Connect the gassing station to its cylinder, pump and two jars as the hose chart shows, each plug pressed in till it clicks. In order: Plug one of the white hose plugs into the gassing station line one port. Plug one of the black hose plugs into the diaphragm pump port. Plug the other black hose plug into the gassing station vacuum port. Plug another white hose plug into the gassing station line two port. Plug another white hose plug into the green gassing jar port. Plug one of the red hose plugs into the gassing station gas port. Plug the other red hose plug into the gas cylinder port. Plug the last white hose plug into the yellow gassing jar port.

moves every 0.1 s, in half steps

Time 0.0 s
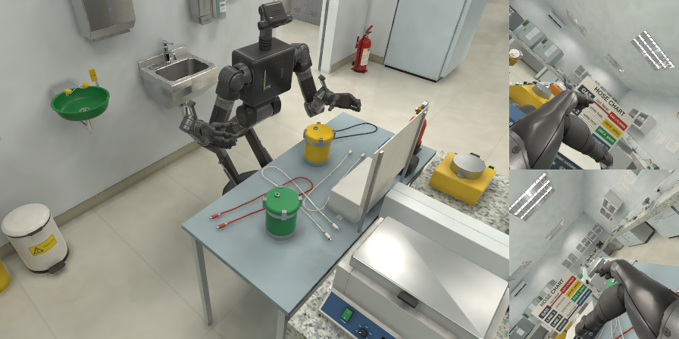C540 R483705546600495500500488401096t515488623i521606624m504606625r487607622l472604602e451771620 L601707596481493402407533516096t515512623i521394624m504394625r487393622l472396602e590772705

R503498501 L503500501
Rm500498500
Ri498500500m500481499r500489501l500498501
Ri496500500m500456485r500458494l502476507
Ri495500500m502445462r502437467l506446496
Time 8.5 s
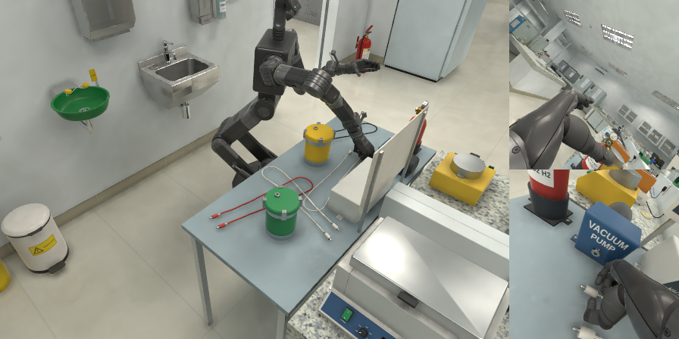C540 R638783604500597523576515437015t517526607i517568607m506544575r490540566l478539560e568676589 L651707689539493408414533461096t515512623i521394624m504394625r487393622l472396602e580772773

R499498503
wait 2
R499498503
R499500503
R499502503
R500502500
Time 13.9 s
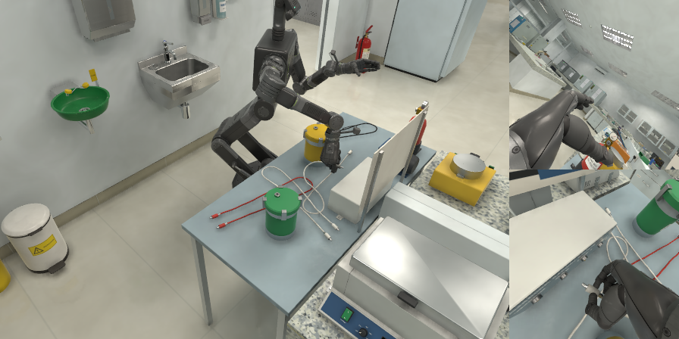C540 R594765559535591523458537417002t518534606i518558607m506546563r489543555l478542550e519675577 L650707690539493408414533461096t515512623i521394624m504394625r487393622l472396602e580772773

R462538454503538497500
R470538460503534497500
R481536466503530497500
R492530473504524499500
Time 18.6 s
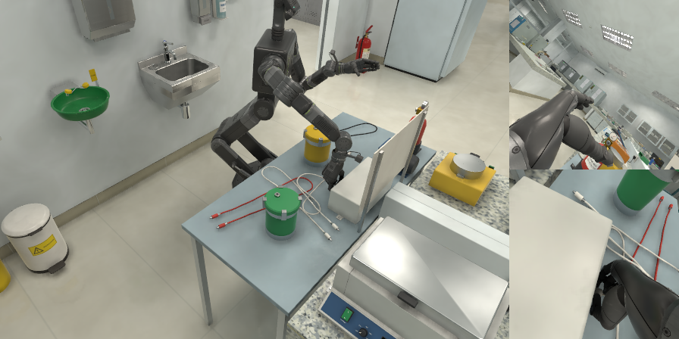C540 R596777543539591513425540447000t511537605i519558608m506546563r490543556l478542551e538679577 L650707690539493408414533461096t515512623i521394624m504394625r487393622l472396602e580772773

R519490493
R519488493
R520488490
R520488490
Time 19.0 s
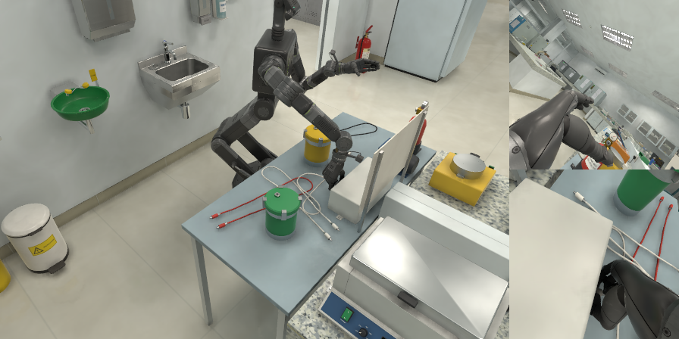C540 R597777542540591513425540447001t512537605i519558608m506546563r490543556l478542551e538679577 L650707690539493408414533461096t515512623i521394624m504394625r487393622l472396602e580772773

hold
R517490494499502498500
R518490496499506498500
R518490496497506497500
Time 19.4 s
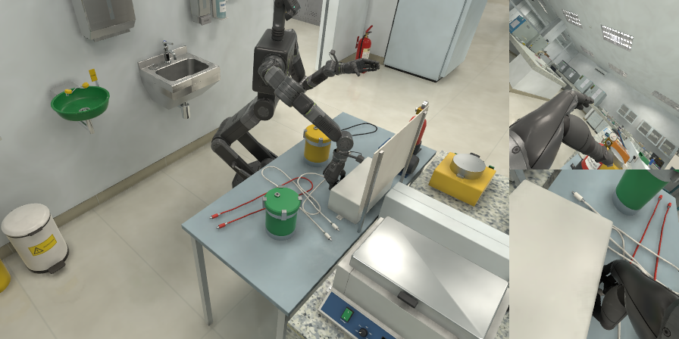C540 R597777542540591512423540450000t512537605i519559608m506546563r490543556l478542551e539679577 L650707690539493408414533461096t515512623i521394624m504394625r487393622l472396602e580772773

R517492494494498496500
R516492492494490496500
R516490492499488498500
R516490492505490502500
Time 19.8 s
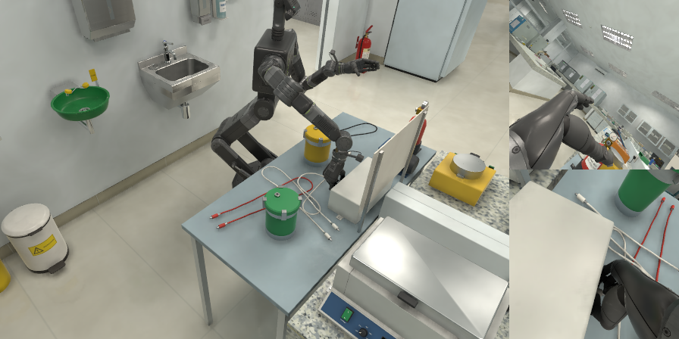C540 R597777542540591514426540446000t512537605i519558608m506546563r490543556l478542551e538679577 L650707690539493408414533461096t515512623i521394624m504394625r487393622l472396602e580772773

R516490492503496503500
R517490494500502500500
hold
hold
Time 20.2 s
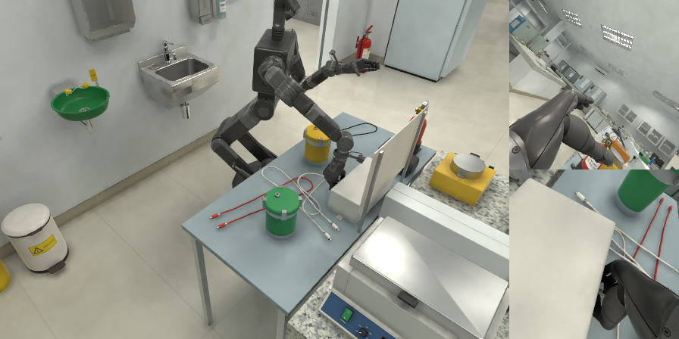C540 R597777542538591515425540447000t512537605i519558608m506546563r490543556l478542551e540679577 L650707690539493408414533461096t515512623i521394624m504394625r487393622l472396602e580772773

R511490496497492497500
R506490498496486495500
R502490499496482495500
R500492500496482495500
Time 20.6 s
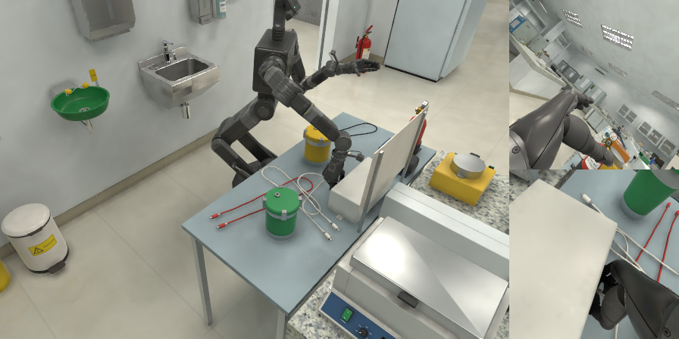C540 R597777542539591516431541440001t514536605i519558608m506546563r490543556l478542551e537679577 L650707690539493408414533461096t515512623i521394624m504394625r487393622l472396602e580772773

R500492500
R502492499499494498500t505515492i503484490
R506492498t501505497i501494497
R508492497t499500500i501500500
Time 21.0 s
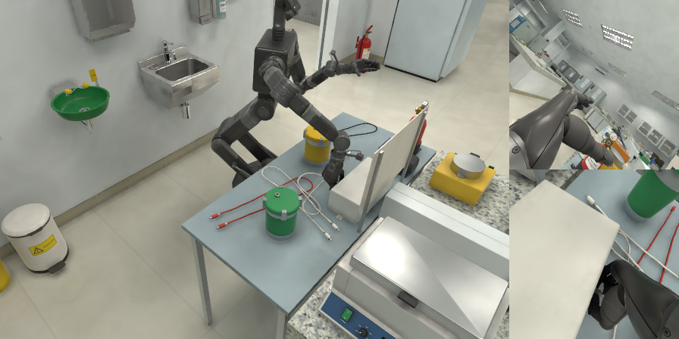C540 R597776542539590517433541438002t514535606i518559608m506546563r490543556l478542551e535679576 L650707690539493408414533461096t515512623i521394624m504394625r487393622l472396602e580772773

Rt500499500i501501500
R506496498t500498500i500501500
Rt500497500i499502499
Rt500494500i499505499m500499502r500499501l500499501
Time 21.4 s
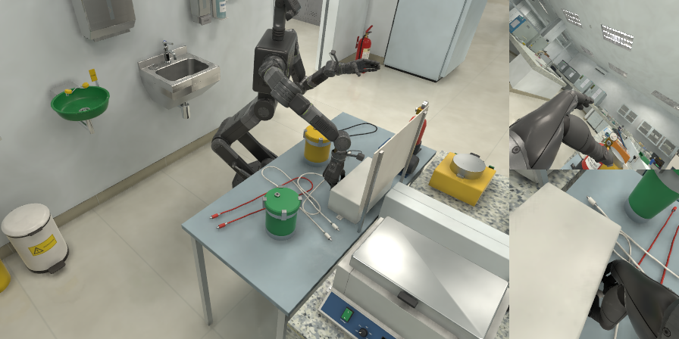C540 R598776542540590517434541438006t514533606i518562608m506546563r490543556l478542551e535679576 L651707690539493408414533461096t515512623i521394624m504394625r487393622l472396602e580772773

Rt502493501i499509499m500499505r500500503l500500503
Ri499506500m500500506r500498505l500499504
Rt502497501m500500506r500499503l501498506
Rt502499500m500500505r501497504l501497504 Lm500501500
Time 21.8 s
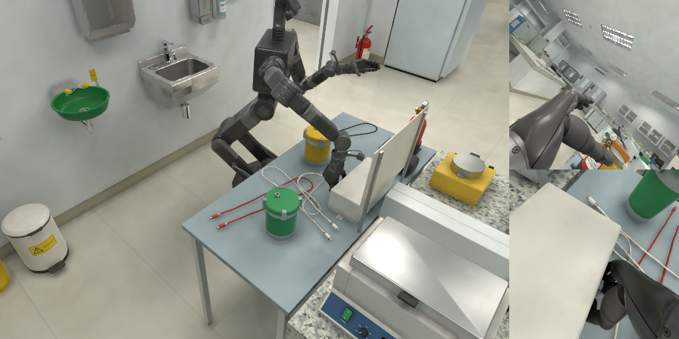C540 R598776542540590517434541438016t516526607i517569608m506545570r490541561l478540557e535679577 L651707690539493408414533461096t515512623i521394624m504394625r487393622l472396602e580772773

Rm500499504r500498504l500499502 Li498500500m500515500r500508501l500501501
Ri500499500m500499503l500500502 Li496500500m500547485r500538496l502520507
Rm500499502r500500502 Li495500500m501555465r502563471l505552498
Lm502541453r502553451l507562471
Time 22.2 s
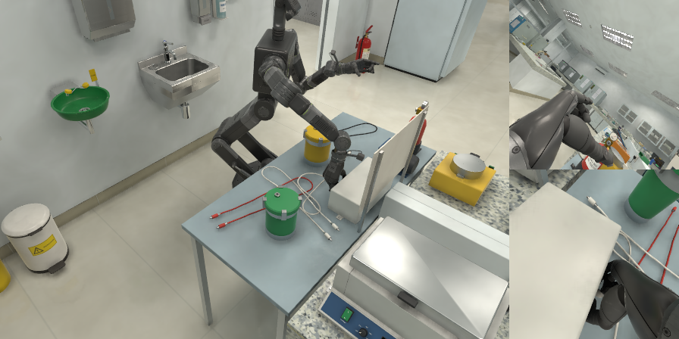C540 R598776542540590517434541438015t517526606i517568608m506543574r490539565l478540559e535679577 L651707690539493408414533461076t515512623i517395624m505448600r488448605l475436607e580772773

Rr500501501 Li498500500m502517465r502525452l505540452
Ll502513464
Lr501500491l500500483
hold
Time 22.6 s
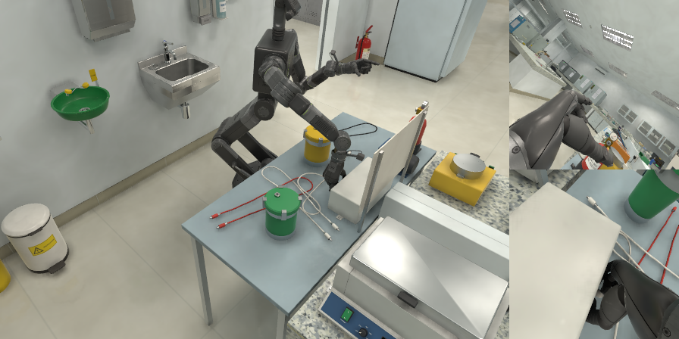C540 R598776542540590517434541438015t517526606i517568608m506543574r490540566l478540559e535679577 L651707690539493408414533461071t515512623i515395624m506457575r490460567l478462562e580772773

R494486502498498501500 Lr500500499l500499497
R484468504496494500500
R480448510492488496500l501499500e432498495
R482434520489478493500
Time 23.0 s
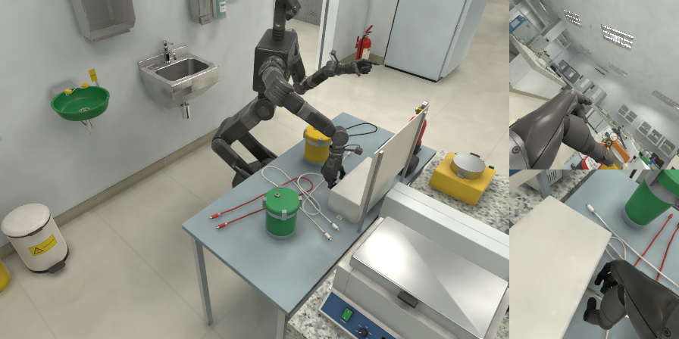C540 R595769542540590516438540432015t517526606i517568608m506543574r490540566l479539559e528678576 L651707690539493408414533461071t515512623i515394624m506457575r490460567l478461560e580772773

R495426532486472492500
R510424543486468490500 Ll501500500
R520426548484468491500
R526428552484466491500
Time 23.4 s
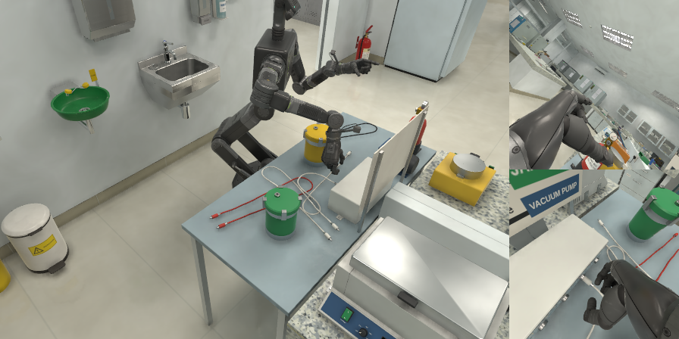C540 R596754551542589516457535417015t517526606i517568608m506543574r490540566l479539559e513680576 L650707690539493408414533461071t515512623i515394624m506457575r490460567l479461560e579772773

R530428553484466491500
R532428552484466491500
R532430552484468491500
R535430553483468489500
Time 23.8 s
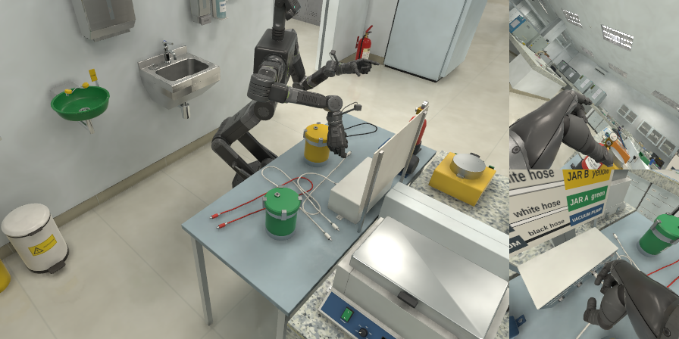C540 R603740561544588516480527406015t517526606i517568608m506543574r490540566l479539559e510675578 L650707690539493408414533461071t515512623i515394624m506457575r490460567l479461560e579772773

R535430555486468490500
R538430556486466490500
R537432554484466491500
R537432554483468489500
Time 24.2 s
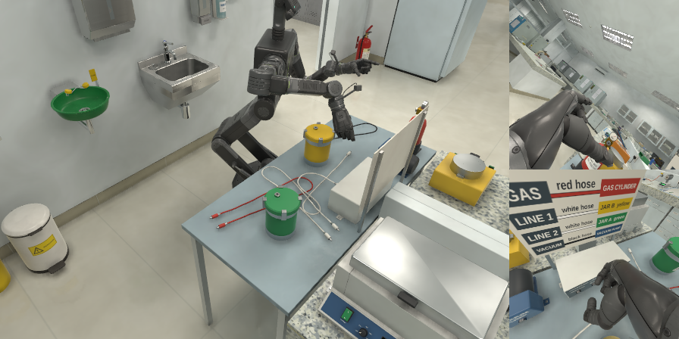C540 R610727572546587516504516401015t517526606i517568608m506543574r490540566l479539559e509669580 L650707690539493408414533461071t515512623i515394624m506457575r490460567l479461560e579772773

R538432556484468491500
R537432554486468490500
R534438551486470490500
R529446543488474492500
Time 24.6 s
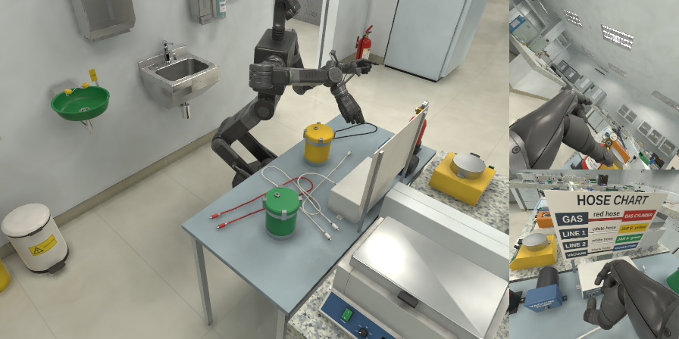C540 R617714582548586517525505403015t517526606i517568608m506543574r490540566l479539559e510664582 L650707690539493408414533461071t515512623i515394624m506457575r490460567l479461560e579772773

R523460534489478493500
R517472522492482495500
R509484514
R505492507499496498500
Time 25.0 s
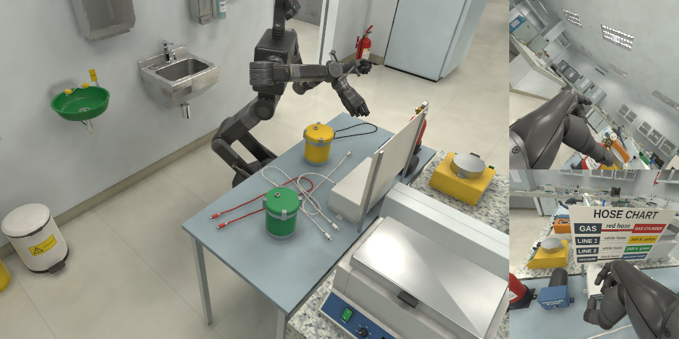C540 R620709586549585518535500406015t517526606i517568608m506543574r490540566l479539559e511662582 L650707690539493408414533461071t515512623i515394624m506457575r490460567l479461560e579772773

hold
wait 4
R503500501
hold
hold
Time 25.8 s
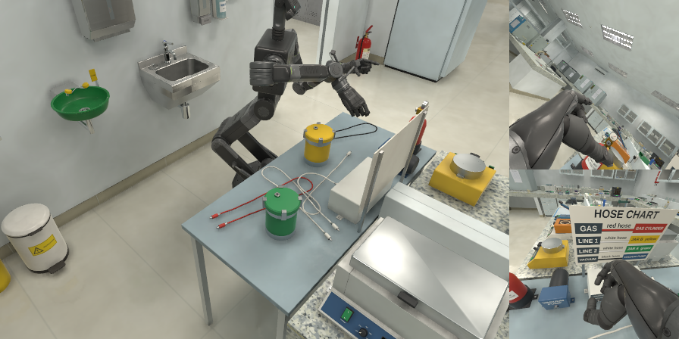C540 R620709586549585519536500407015t517526606i517568608m506543574r490540566l479539559e511662582 L650707690539493408414533461071t515512623i515394624m506457575r490460567l479461560e579772773

hold
B500499497
B499495486
B497490471
B494484456
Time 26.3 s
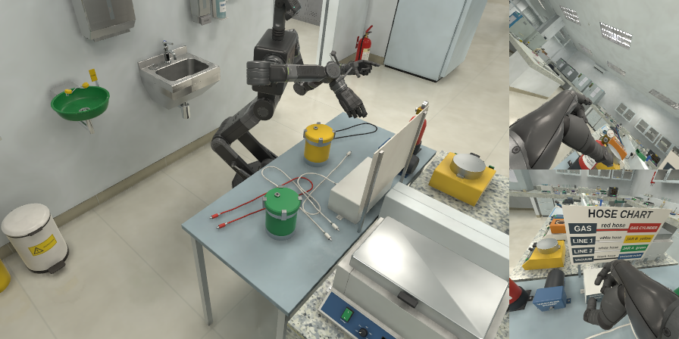C540 R615709582550585516532500405015t517526606i517568608m506543574r490540566l479539559e505662582 L649708684536493407412532464071t515512623i515394624m506457575r490460567l479461560e581772770

B493479443
B492476433
B491474426
B490473424
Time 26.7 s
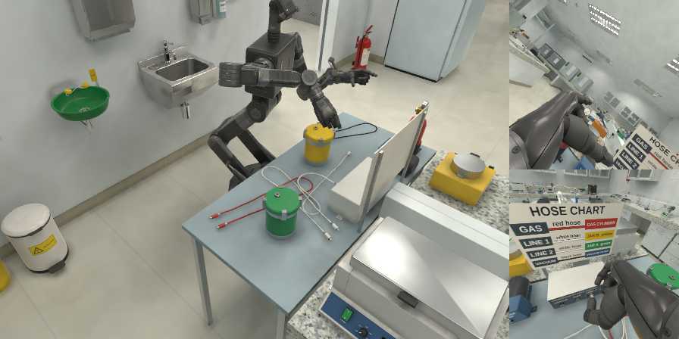C540 R584710560552585508515500401015t517526606i517568608m506543574r490540566l479539559e477662580 L636707655518493402408533480071t515512623i515394624m506457575r490460567l479461560e585772752

B490473423
B491475428
B492477436
B494481446
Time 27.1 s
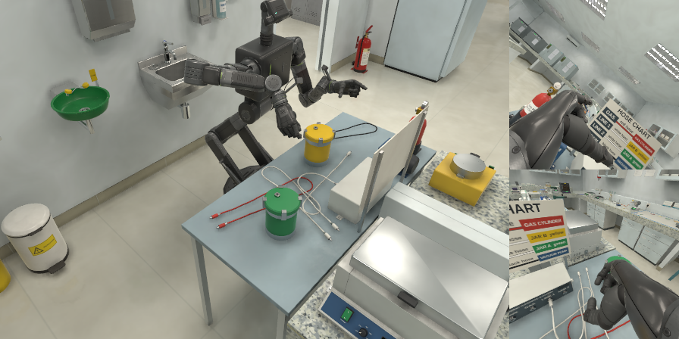C540 R545709544553585497494500400015t517526606i517568608m506543574r490540566l479539559e444662585 L615707626498493400405533500071t515512623i515394624m506457575r490460567l479461560e585772731

B495485458
B497491474
B499496490
hold
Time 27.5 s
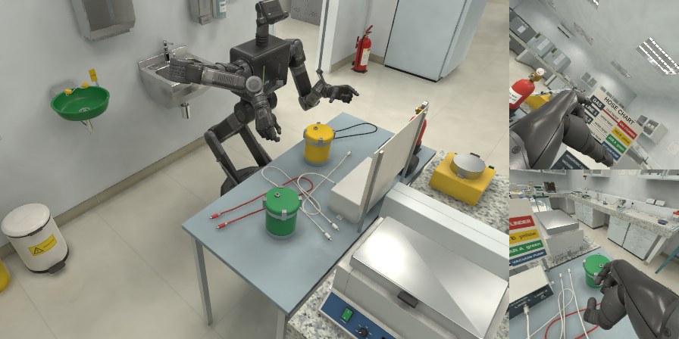C540 R528709540552585492485500401015t517526606i517568608m506543574r490540566l479539559e431662590 L605707615489493401406533508071t515512623i515394624m506457575r490460567l479461560e584772723

hold
hold
hold
hold
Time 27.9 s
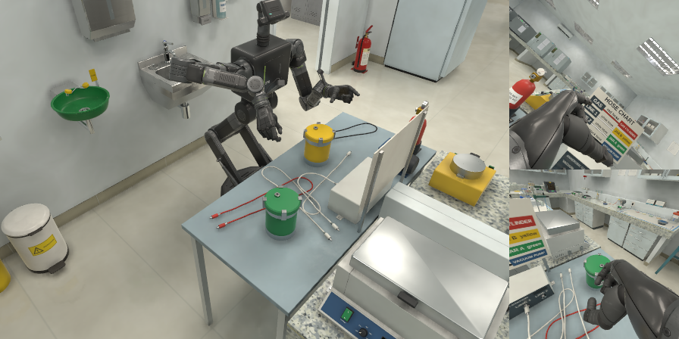C540 R529709540552585492486500401015t517526606i517568608m506543574r490540566l479539559e432662589 L606707615490493401406533508071t515512623i515394624m506457575r490460567l479461560e584772723

hold
hold
hold
L502506506506504498500t500494502i500505502
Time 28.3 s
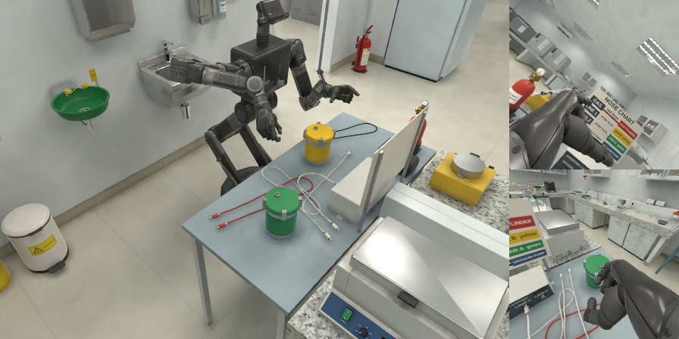C540 R529709540552585492486500401015t517526606i517568608m506543574r490540566l479539559e432662589 L606707615490493401406533508071t515512623i515394624m506457575r490460567l479461560e584772723

L503516508513510495500t500489502i500511502
L506532515522514490500t500489501i500511501
L508544521527518488500t500490499i500512497
L507554525529522487500t500492495i500510491
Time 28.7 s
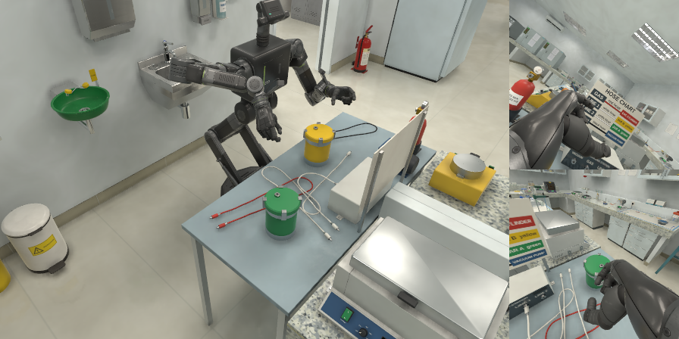C540 R529709540552585492486500401015t517526606i517568608m506543574r490540566l479539559e432662589 L606714618481507402409536520052t515500625i516409625m506457575r490460567l479461560e596767732

L505558526531524486500t500490490i500512484
L505558526531522486500t501488484i501511486
L507558525533522486500t501490486i501510491e577412570
L507558525532522484500t501489491i501510497e572406561
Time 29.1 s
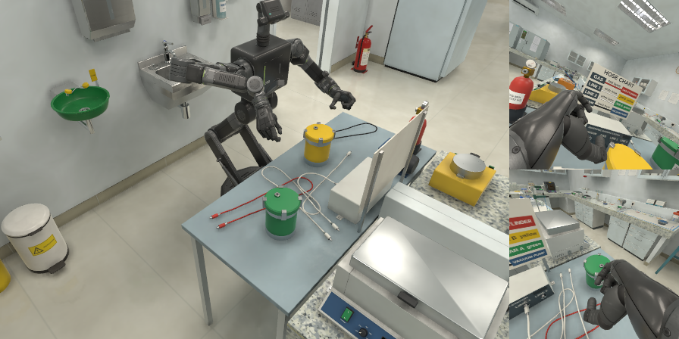C540 R529709540552585492486500401015t517526606i517568608m506543574r490540566l479539559e432662589 L606726623468530410417537542029t517485609i516424608m506457575r490460567l479461560e611753748

L508558527532522484500t500490497i500506499
L508560527531522486500t501489499i501505500
L507556525531522486500t500495500i500501500
L507558525533522486500t500500499i501505498m500500498r500500498l500500499
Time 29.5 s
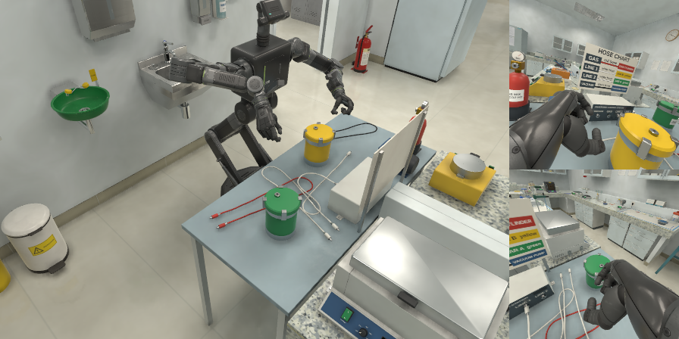C540 R529709540552585492486500401015t517526606i517568608m506543574r490540566l479539559e432662589 L607739628460552425429534562014t517473606i517431608m506457575r490460567l479461560e622735756

L505556524533522486500t499506500i500502500m500500499r500500499l500500499
L506558523531522486500t500500501i500502500l501500500
L506556523531522486500t501497500i500500501m500500501r500500501l500500501
L507558525533522486500t501496500
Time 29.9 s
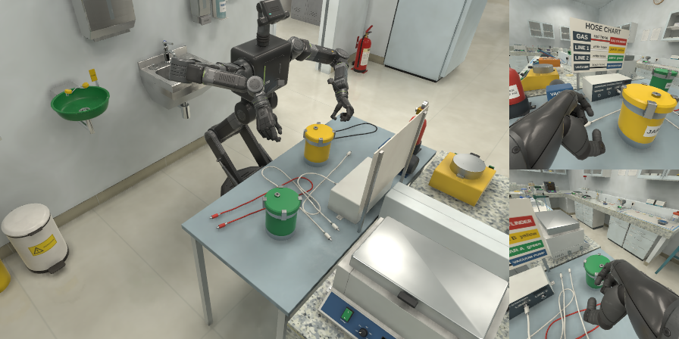C540 R529709540552585492486500401015t517526606i517568608m506543574r490540566l479539559e432662589 L608752634456571445442525578014t517475607i517434607m506457574r490460566l479461559e628721757

L505558524533522486500t501496499i501505499m500499500r500499500l500500499
L504558522531524486500t501489496i502512495m500500497r500500497l501500497
L503556520531522486500t500499500i500501500m500499500r500500499l501500500
L502550516529520487500i499495502m500500501r500500501l500500501
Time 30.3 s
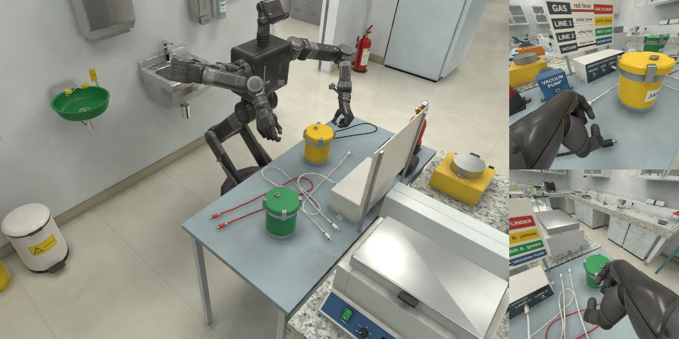C540 R529709540552585492486500401015t517526606i517568608m506543574r490540566l479539559e432662589 L609765639457585469457511590002t518467604i519441605m506457572r490460564l479461558e631715753

L500542511524518489500
L500534506516512492500
L501528504511508494500
L501516502508504497500e504498488
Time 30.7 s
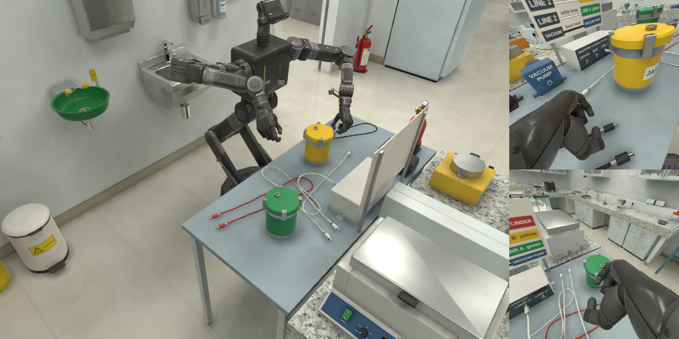C540 R529709540552585492486500401015t517526606i517568608m506543574r490540566l479539559e432662589 L609772641460590484466501594011t518471606i518434608m506456574r490460566l478461559e632715749

L501506502e504494492
hold
hold
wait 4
L503498501
